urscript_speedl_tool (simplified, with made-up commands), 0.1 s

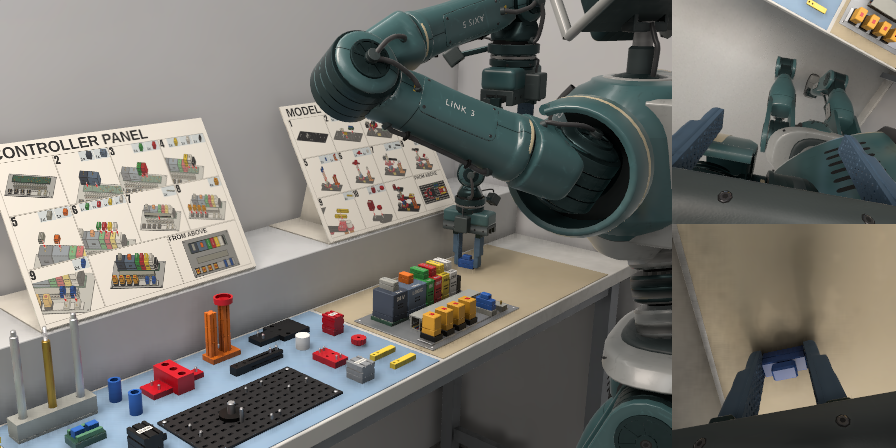R 302 598 1784, 0 100 0, 81 0 -58, 38. L 243 221 1140, 0 100 0, 53 0 85, 110. Base. Camera 1416, 0 28 96, 100 0 0

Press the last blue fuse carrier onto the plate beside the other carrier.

right: speedl(in_tool([0.001, 0.000, -0.009, 0.00, 0.00, 0.00]), a=5)
right: rq_move(191)
left: speedl(in_tool([0.000, 0.000, 0.000, 0.00, 0.00, 0.00]), a=5)
left: rq_move(0)
set_base([0.000, 0.000, 0.00])
